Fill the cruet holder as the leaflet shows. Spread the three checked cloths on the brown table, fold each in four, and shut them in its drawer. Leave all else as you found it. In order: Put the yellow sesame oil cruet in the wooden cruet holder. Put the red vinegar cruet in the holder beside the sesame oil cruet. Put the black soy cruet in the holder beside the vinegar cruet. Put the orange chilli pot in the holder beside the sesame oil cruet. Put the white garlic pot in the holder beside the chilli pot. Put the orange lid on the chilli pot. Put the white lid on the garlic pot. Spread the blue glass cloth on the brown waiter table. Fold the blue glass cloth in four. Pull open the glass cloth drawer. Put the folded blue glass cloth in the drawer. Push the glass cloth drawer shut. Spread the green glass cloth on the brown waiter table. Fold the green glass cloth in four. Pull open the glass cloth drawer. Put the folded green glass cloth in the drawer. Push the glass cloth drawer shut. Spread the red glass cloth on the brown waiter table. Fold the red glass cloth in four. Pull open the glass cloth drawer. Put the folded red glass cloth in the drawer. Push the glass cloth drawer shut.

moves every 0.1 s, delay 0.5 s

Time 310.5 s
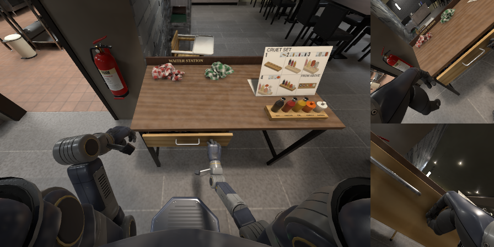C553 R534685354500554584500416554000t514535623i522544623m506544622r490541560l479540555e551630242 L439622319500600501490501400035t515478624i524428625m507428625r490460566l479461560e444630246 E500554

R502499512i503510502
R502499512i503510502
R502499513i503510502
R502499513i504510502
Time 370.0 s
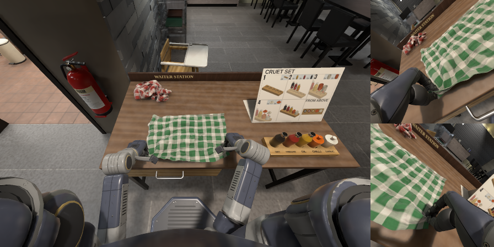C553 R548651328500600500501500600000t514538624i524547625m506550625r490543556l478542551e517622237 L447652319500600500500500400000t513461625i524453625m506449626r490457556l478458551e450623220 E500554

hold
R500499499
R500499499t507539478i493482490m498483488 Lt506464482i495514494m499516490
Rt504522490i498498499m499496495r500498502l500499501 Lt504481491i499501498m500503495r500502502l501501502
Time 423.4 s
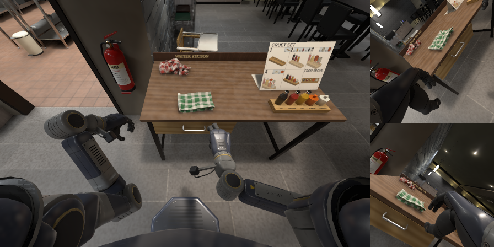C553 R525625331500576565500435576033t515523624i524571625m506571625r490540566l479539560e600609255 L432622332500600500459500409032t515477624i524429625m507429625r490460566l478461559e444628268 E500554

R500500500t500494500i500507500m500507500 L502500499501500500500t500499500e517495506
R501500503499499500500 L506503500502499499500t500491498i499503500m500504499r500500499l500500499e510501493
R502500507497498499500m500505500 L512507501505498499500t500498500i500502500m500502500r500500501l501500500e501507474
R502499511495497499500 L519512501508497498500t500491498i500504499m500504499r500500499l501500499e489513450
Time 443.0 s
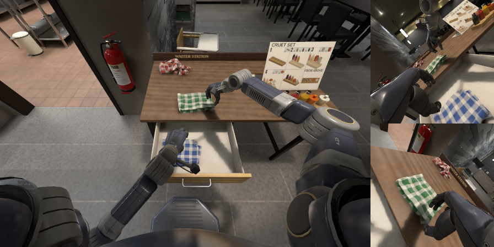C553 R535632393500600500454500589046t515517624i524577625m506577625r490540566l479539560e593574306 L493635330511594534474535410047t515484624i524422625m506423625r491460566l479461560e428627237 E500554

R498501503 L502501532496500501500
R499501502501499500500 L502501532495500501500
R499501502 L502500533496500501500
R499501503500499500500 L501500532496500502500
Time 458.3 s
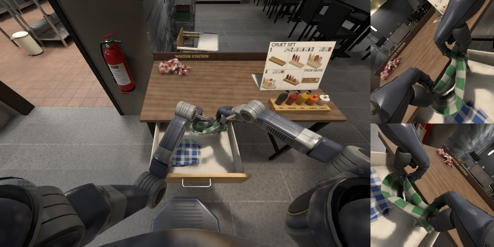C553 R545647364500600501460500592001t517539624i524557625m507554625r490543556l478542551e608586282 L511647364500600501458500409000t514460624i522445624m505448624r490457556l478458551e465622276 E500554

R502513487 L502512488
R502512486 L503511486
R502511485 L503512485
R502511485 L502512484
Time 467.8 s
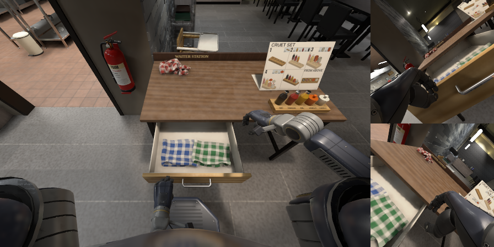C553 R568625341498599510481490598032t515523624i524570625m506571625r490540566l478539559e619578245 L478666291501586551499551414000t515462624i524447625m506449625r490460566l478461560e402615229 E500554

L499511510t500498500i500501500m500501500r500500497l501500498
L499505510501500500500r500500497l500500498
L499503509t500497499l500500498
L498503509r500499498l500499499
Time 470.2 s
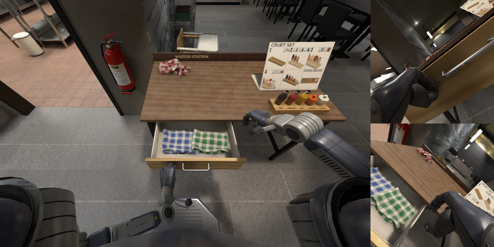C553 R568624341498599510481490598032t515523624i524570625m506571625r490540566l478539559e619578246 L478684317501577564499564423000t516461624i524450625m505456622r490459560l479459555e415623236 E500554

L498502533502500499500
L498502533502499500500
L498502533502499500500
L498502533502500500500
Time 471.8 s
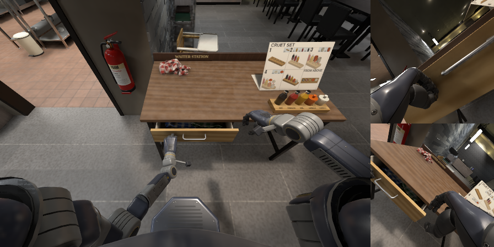C553 R568624341498599510481490598032t515523624i524570625m506571625r490540566l478539559e619578246 L479685364501565576500576435000t516462624i523453624m505456621r490459560l479459555e445630250 E500554

Lt500496498
Li501497500
hold
L498500507t500497499i501497501
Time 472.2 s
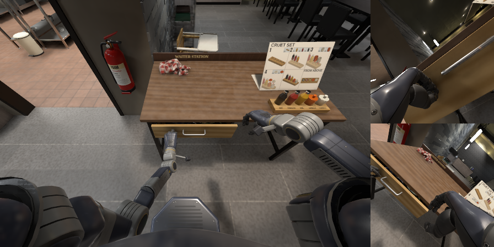C553 R568624341498599510481490598032t515523624i524570625m506571625r490540566l478539559e619578246 L479685371502564577500577436000t515462624i523454624m505456622r490458560l479459555e451630257 E500554

L499500509500499500500t500497499m500493503
L499500511
L498500511500500500500
L498500511m500493504e499498511
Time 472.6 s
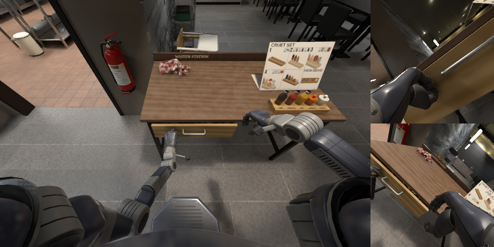C553 R568624341498599510481490598032t515523624i524570625m506571625r490540566l478539559e619578246 L479685371502564577500577436000t516462623i523453624m505456622r490458560l479459555e451630258 E500554

L498500511e499498512
L498500511e501498511
L498499511e501498510
L498499512t500497499e501498511
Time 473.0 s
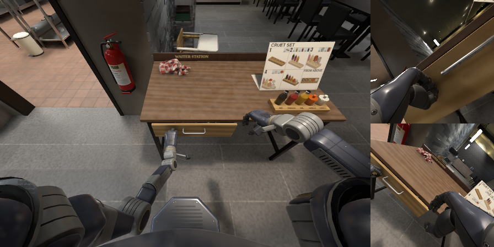C553 R568624341498599510481490598032t515523624i524570625m506571625r490540566l478539559e619578246 L479685373501563577500577437000t515462623i523453624m505456621r490458560l479459555e452629260 E500554

L498500512e502498511
L498500511e502498511
L498499511e501498511
L498499511e500497512
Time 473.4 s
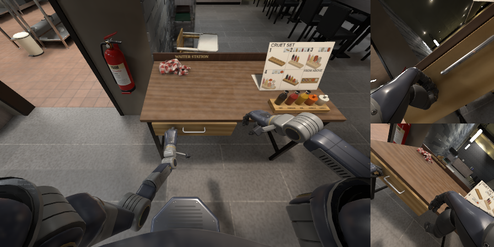C553 R568625341498599510481490598032t515523624i524570625m506571625r490540566l478539559e619578246 L479686375501563578499578437000t515462623i523453624m505456621r490459560l479459555e452629263 E500554

L498499511e501497512
L498500512e501497513
L498500514i501495502
L499501501
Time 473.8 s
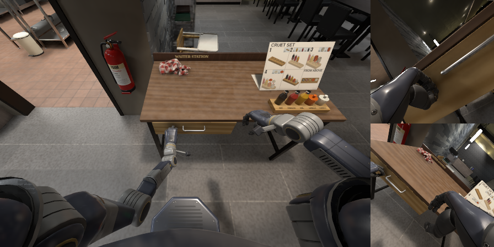C553 R568625341498599510481490598032t515523624i524570625m506571625r490540566l478539559e619578246 L479686378501563577499577437000t515462623i523453624m505456621r490458560l479459555e452628265 E500554

L498501500
Li501497501
hold
hold
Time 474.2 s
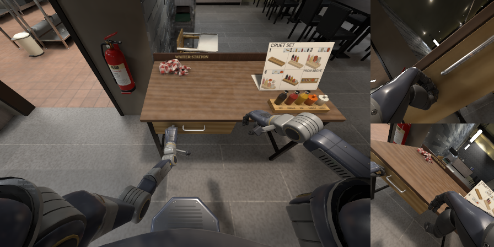C553 R568624341497599510481490598032t515523624i524570625m506571625r490540566l478539559e619578246 L479685380502563578499578437000t515464623i523455623m505459620r490458560l479459555e452628268 E500554

hold
hold
L498498504
Le506498502
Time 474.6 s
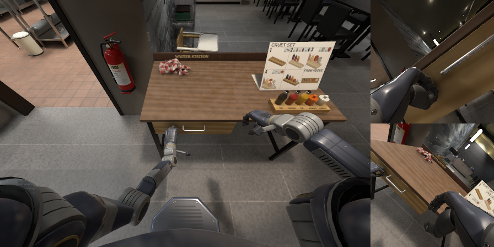C553 R568625341498599510481490598032t515523624i524570625m506571625r490540566l478539559e619578245 L479686378501563577500577437000t516462623i523452624m505455622r490458560l479459555e451628266 E500554

hold
R498499500 L498497501t499499499i501496501m500493503r499500501
R496499501 L498495496501500500500t499507500i502489502m500485504r499500502l500500502
R493497501501499500500 L498490488502500500500t499516501i502480502m500476504r500500503
R490496501 L499486478503500500500t499518501i500483501m501476503r500499503
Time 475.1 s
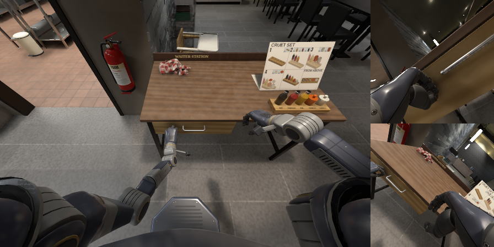C553 R568625341498599510481490598032t515523624i524570625m506571625r490540566l478539559e619578245 L479686378502563577499577437000t516462623i523452624m505455622r490458560l479459555e451628266 E500554

R487495501502498500500 L498483471503500500500i499486500m501482501r500500502l500500502
R486495502502498500500 L497480467504500500500t500505500i499493499m501494499r500500502
R485495503502498501500 L495476468t500501500
R484495504502498501500 L493473474500501500500m500501500r500501501l500501501
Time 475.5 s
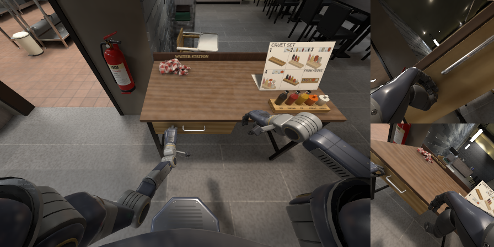C553 R567625341498599510481490598032t515523624i524570625m506571625r490540566l478539559e619578245 L479685376501563578499578437004t515466623i525445626m505448624r490459562l479459556e452629264 E500554

R484495504502498500500 L490469479498503501500t500499500m500501500e470496472
R485495504502498500500 L488465483496504501500r500501501
R485495503502498501500 L486462486496505500500l501501501
R485495503502498501500 L486461487496505500500t501499501i500501500
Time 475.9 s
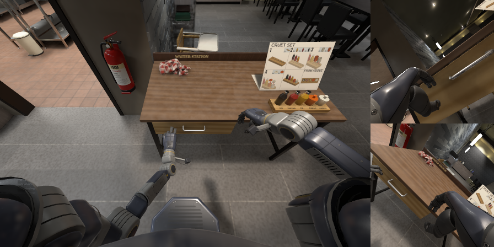C553 R562623342497599512479487597032t515523624i524570625m506571625r490540566l478539559e619580248 L478677364501559580499581441038t514480624i524428625m506427625r490458565l478459558e444630251 E500554

R485495503502499500500 L486461488496504500500
R485495503502499500500 L486462488496504500500
R487496503502498500500e498500511 L487467490496504500500t500499500
R490497502e499499509 L490474494496503501500e506496487
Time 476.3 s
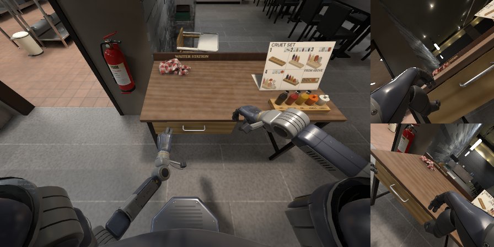C553 R556621344496599515475484596032t515523624i524570625m506571625r490540566l478539559e618582253 L474663355504563577496578437037t514480624i524428625m506428625r490460566l478460559e431628238 E500554

R492497501501499501500e499501507 L493480497497502501500e496498497
R493497501501499501500 L494483498497502501500e483498503
R493497501501499500500 L493484498496502501500
R491497502501499500500 L491482499494503501500
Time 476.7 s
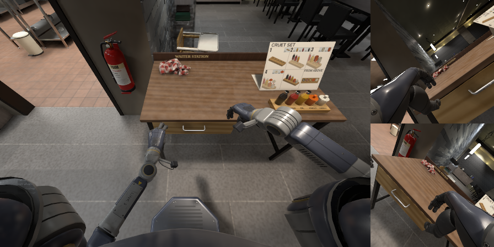C553 R550619346495598518474482595032t515523624i524570625m506571625r490540566l478539559e617584259 L468647350510568573491573432036t515479625i524429625m506428625r490460566l479461560e426624226 E500554

R490497502502499500500 L490479500492503501500e467494520
R490497502502499500500 L491477502491504502500e474496522
R489496502501499500500 L490473503490504502500e480498526
R487495503501498500500 L489469504489505502500e489502529
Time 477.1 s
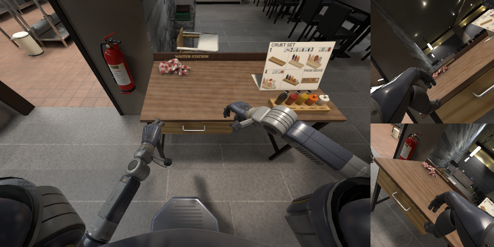C553 R546618348494598519472480594032t515523624i524570625m506571625r490540566l478539559e616584262 L465638348511572569488569429035t515478624i524429625m506428625r490460566l479461560e424623224 E500554

R487496503502498501500 L490470503489505502500e501506530
R489496502502499501500 L491474502490505502500e504506530
R492497501501499500500 L493481501493504502500
R495498500501499500500 L495487501496502501500
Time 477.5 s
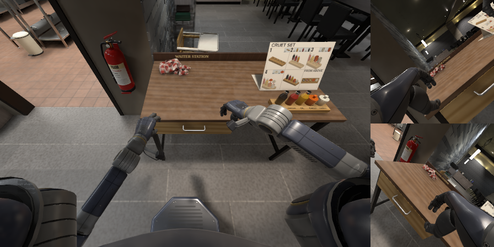C553 R542617349493598521470478593032t515523624i524570625m506571625r490540566l478539559e615585265 L461629349512580559482560422035t515478624i524429625m506428625r490460566l479461560e411620232 E500554

R498499500 L496493500498500501500
R499499499 L498497499
hold
hold
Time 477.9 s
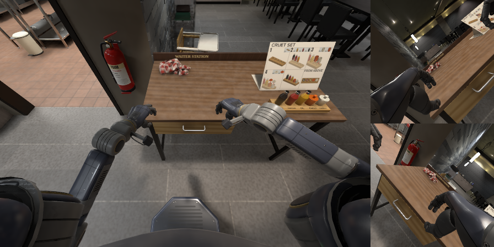C553 R537615350492597523468476592032t515523624i524570625m506571625r490540566l478539559e613586269 L457617350514589544474546415035t515478624i524429625m506428625r490460566l479461560e408622245 E500554

hold
hold
hold
L500500499
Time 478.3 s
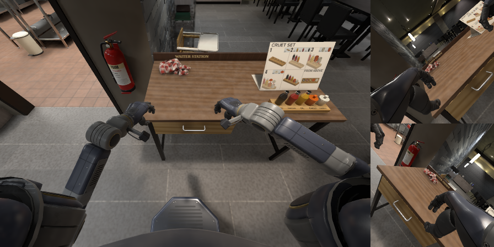C553 R536615351492597523468475591032t515523624i524570625m506571625r490540566l478539559e613586271 L456614350513590541472543414035t515478624i524429625m506428625r490460566l479461560e406621250 E500554

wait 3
B503500500
B509499500
B517498500
R501501502 L501501502 B524498500
B531498500
B537497500
R499500500 B543496500
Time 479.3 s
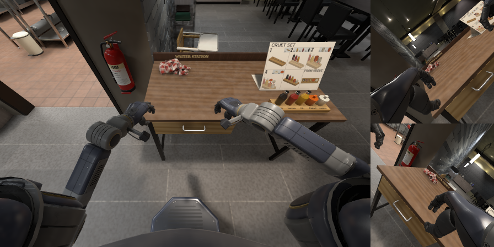C553 R536615351492597523468475591032t515523624i524570625m506571625r490540566l478539559e613586271 L456615350513590542473544414035t515478624i524429625m506428625r490460566l479461560e406621250 E500554

B548495500
B552495500
B555495500
B558495500
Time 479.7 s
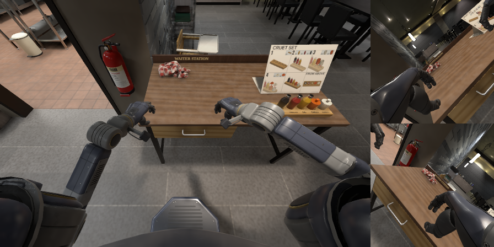C553 R536615351492597523468475591032t515523624i524570625m506571625r490540566l478539559e613586271 L456615351513590542473544414035t515478624i524429625m506428625r490460566l479461560e406621251 E500554

B560495500
B560495500
B559494500
B558494500
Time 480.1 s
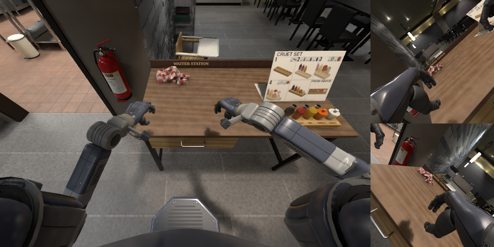C553 R536615351492597523468475591032t515523624i524570625m506571625r490540566l478539559e613586271 L456615351513590542473544414035t515478624i524429625m506428625r490460566l479461560e407621251 E500554

L500499498 B557495500
B554496500
B549496500
B544496500
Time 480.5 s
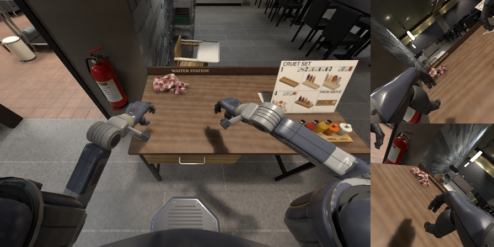C553 R536615351492597523468475591032t515523624i524570625m506571625r490540566l478539559e613586271 L456615350513590542473543414035t515478624i524429625m506428625r490460566l479461560e407621250 E500554

B539496500
B533497500
B526498500
B519498500
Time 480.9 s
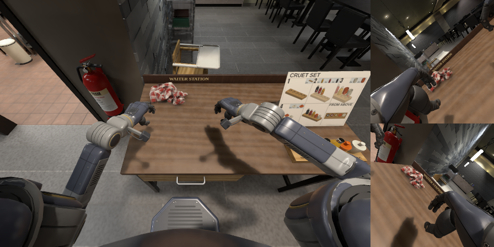C553 R536615351492597523468475591032t515523624i524570625m506571625r490540566l478539559e613586270 L456615350513590542473543414035t515478624i524429625m506428625r490460566l479461560e406621250 E500554

B512499500
hold
hold
hold
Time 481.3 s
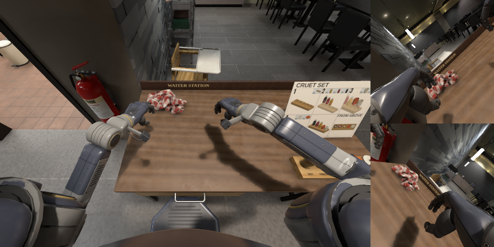C553 R536615350492597523468475591032t515523624i524570625m506571625r490540566l478539559e613586271 L456615350513590542473543414035t515478624i524429625m506428625r490460566l479461560e407621251 E500554

hold
hold
hold
hold
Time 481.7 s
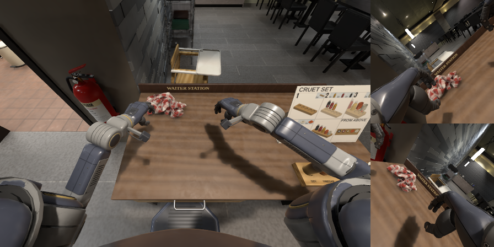C553 R536615350492597523468475591032t515523624i524570625m506571625r490540566l478539559e613586269 L456615350513590541473543414035t515478624i524429625m506428625r490460566l479461560e406621249 E500554

hold
hold
B504500500
B514500499
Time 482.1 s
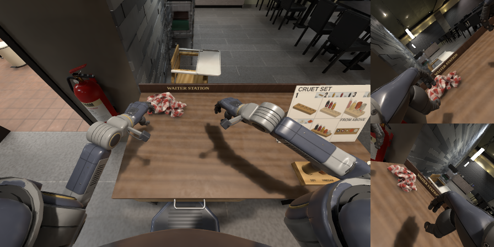C553 R536615351492597523468475591032t515523624i524570625m506571625r490540566l478539559e613586271 L456615350513590542473544414035t515478624i524429625m506428625r490460566l479461560e406621250 E500554

B525499497
B529499497
B523499498
hold
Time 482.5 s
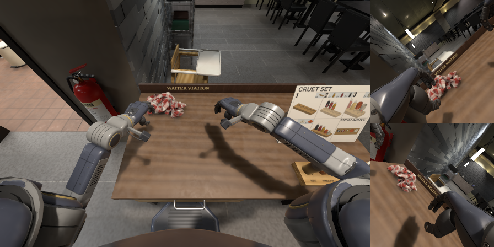C553 R536615351492597523468475591032t515523624i524570625m506571625r490540566l478539559e613586271 L456615350513590542473544414035t515478624i524429625m506428625r490460566l479461560e406621250 E500554

hold
hold
hold
hold
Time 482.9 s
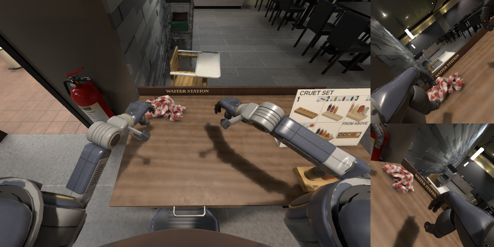C553 R536615351492597524468475591032t515523624i524570625m506571625r490540566l478539559e613586274 L456614351513590542473544414035t515478624i524429625m506428625r490460566l479461560e407621253 E500554

hold
hold
hold
hold
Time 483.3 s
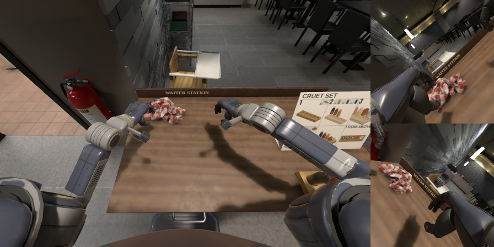C553 R536614350492597524468475591032t515523624i524570625m506571625r490540566l478539559e613586271 L456614350513590542473544414035t515478624i524429625m506428625r490460566l479461560e407621250 E500554

hold
R496501504499499500500t500503500i500497500m500497500
R490503510499497499500t500508499i499495499m500496499r500500499
R484504516498495499500t500502500i500498500m500497500r499500500
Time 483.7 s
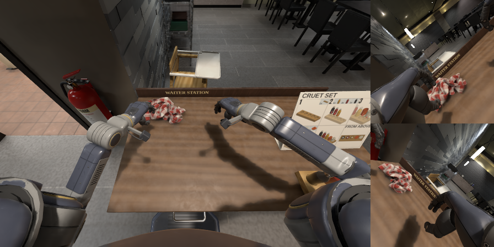C553 R536615351492597523468476592032t515523624i524570625m506571625r490540566l478539559e613586270 L456615350513590541473543414035t515478624i524429625m506428625r490460566l479461560e406621250 E500554

R480506520497494499500t500509498i499495499m500496499r500500499l501500499
R476507524497494498500t500498501i500501501m500500501r500500501l501500500
R473507527497493498500
R472508528497492498500i501503500l500500501e479487538
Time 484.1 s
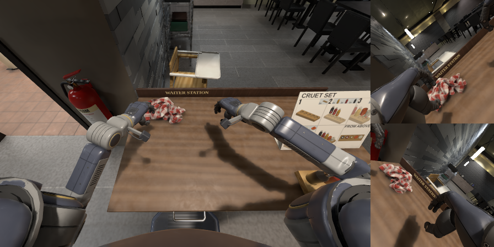C553 R536615352492597523467476591031t515524624i524569626m506570625r490540566l478539559e613586272 L456615350513590542473544414035t515478624i524429625m506428625r490460566l479461560e406621250 E500554

R472508529497492498500
R473508528497492498500
R473508528496492498500
R474510528497492498500
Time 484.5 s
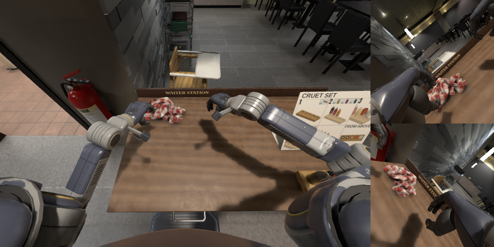C553 R529618359492598518460480590019t515531623i523565625m506566624r490540566l479539559e608584285 L456615350513590542473544414035t515478624i524429625m506428625r490460566l479461560e406621250 E500554

R474512527497493498500
R476516526497495498500
R477519525498496498500
R478522525499496498500
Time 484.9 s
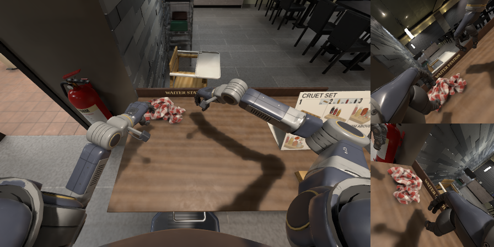C553 R515622373494599511448487584026t515527625i524568625m506567626r490540567l479539560e597579301 L456615350513590542473544414035t515478624i524429625m506428625r490460566l479461560e407621250 E500554

R480522524499496498500e459503514
R482520521498497499500e460501511
R486516518499497499500r500500499
R490511513500498499500
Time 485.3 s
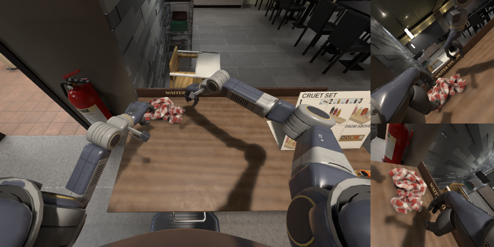C553 R504628386496600504439494579026t515527625i524568625m506567626r490540567l479539560e582577312 L456615350513590542473544414035t515478624i524429625m506428625r490460566l479461560e407621250 E500554

R494507507500499499500
R498503502
hold
hold
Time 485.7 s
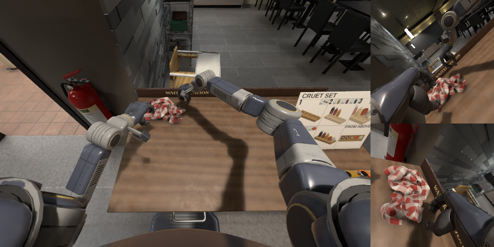C553 R495637396499600501434499575026t515527625i524568625m506567626r490540567l479539560e565578319 L456615350513590542473544414035t515478624i524429625m506428625r490460566l479461560e407621250 E500554

hold
hold
hold
R502499499
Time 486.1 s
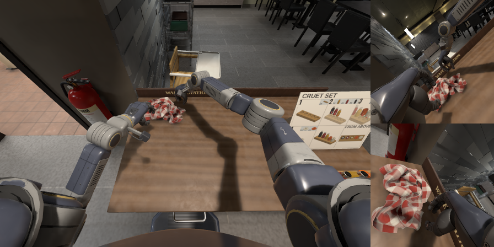C553 R491641400500600500432500574026t515526625i524568625m506567626r490540566l479539560e556579320 L456615350513590542473544414035t515478624i524429625m506428625r490460566l479461560e407621249 E500554

hold
hold
hold
R501503498
R501507498
